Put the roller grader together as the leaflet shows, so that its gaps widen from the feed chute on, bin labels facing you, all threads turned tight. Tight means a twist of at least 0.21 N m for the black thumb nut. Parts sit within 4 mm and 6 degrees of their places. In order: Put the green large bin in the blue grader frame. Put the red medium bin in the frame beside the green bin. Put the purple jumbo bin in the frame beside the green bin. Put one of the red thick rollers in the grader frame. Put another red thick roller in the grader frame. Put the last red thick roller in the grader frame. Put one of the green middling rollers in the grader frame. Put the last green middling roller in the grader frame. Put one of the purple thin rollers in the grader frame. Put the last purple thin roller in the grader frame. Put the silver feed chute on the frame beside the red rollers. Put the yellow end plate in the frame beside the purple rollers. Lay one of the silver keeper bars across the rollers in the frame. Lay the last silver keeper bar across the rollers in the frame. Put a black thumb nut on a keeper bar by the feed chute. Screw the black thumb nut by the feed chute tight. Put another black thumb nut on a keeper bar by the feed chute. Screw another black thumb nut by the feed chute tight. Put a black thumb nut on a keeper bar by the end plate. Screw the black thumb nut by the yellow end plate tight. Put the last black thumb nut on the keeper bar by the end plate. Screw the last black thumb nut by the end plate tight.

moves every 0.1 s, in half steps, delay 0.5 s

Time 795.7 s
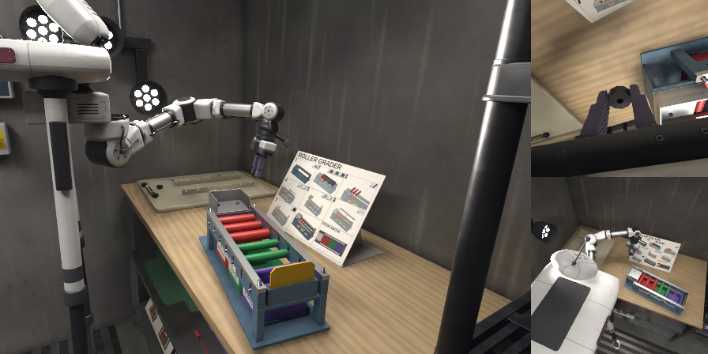C516 R493588546477597490537500407029e423534586

B478462501
B480467501
B484473501
B488480501
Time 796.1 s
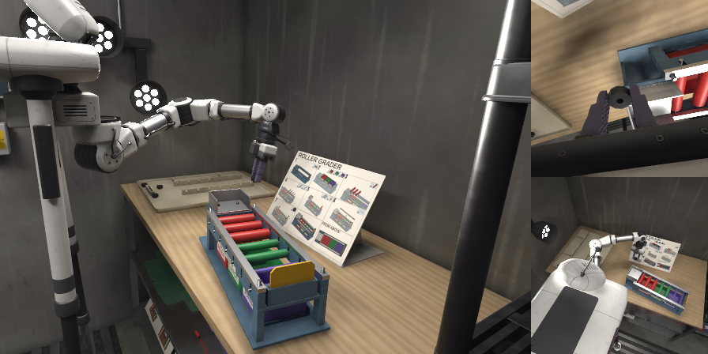C516 R493588528477597491537500407029e423534568

B493487500
hold
hold
hold
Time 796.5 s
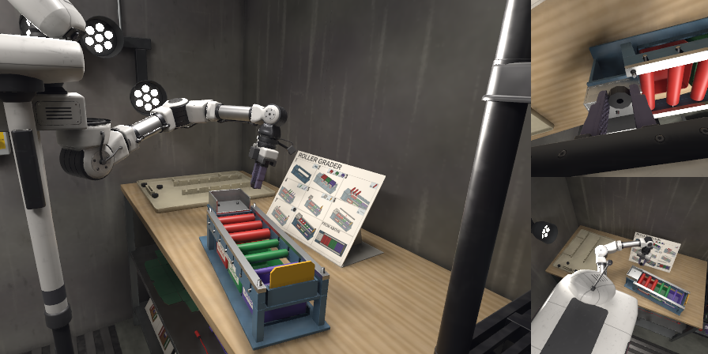C516 R493588512477597491538500407029e423534552

hold
hold
hold
hold
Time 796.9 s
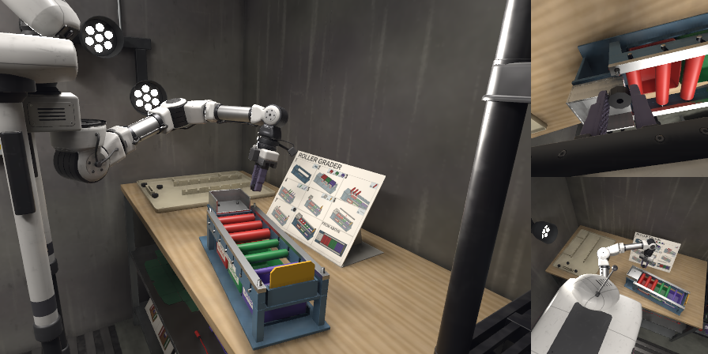C516 R494588508477597491538500407029e424534548

R500518498
R502536498
R502546498500502500500
R502542498
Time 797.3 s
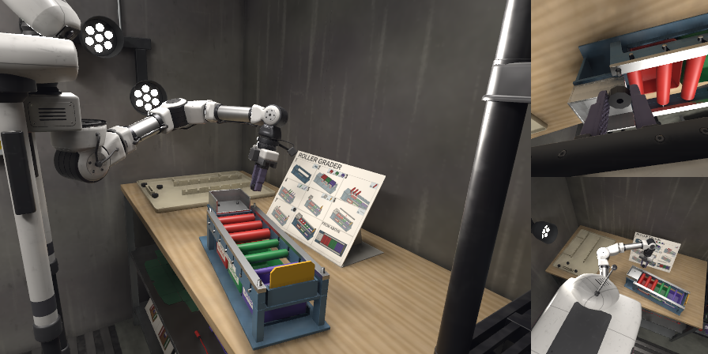C516 R494588508477597490538500407029e424534549

R500532498
R500518498
R500508496
R502504496
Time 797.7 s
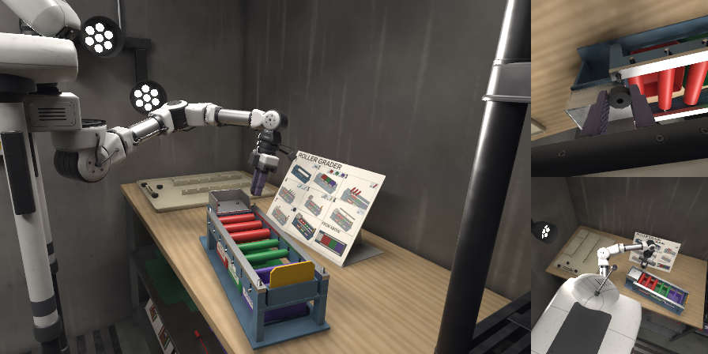C516 R494594508477597491537500407029e424536549

R504502498
R504502502
R502504504
R497504506
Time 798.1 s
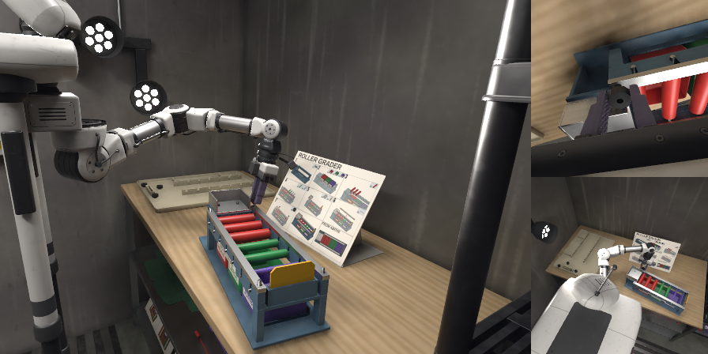C516 R494598508477597491537500407029e425538549

R496504502
R496502498
R503502494
R507500495
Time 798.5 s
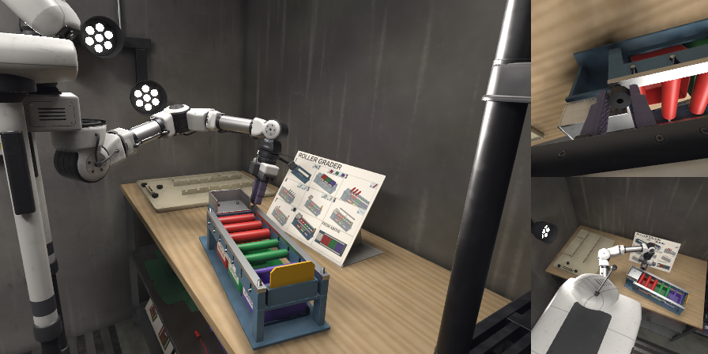C516 R494599508476597491537500407029e425539549

R504502498
R502504500
R502510502
R502512500500502498500
